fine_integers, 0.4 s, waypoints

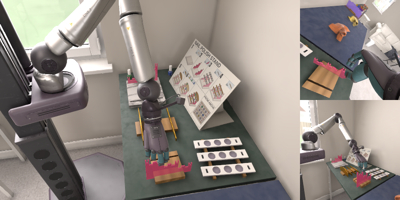R 329 -355 917, 0 1 -100, -20 -98 0, 20, tips 15 29 124, 24 64 125, 6 64 125, -10 40 66, -21 39 59. Base. Camera 156 -725 1544, 27 70 -67, 93 -38 -3
32943,-35493,91651,-31217,3089,73,2011,1501,2920,12433,2395,6416,12528,650,6447,12499,-1012,4034,6600,-2112,3927,5939,0,0,0

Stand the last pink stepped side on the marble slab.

32945,-35331,86818,-31282,3234,-63,2002,1502,2855,12431,2374,6476,12532,646,6473,12502,-1017,4038,6618,-2140,3925,5867,-26,-8,0
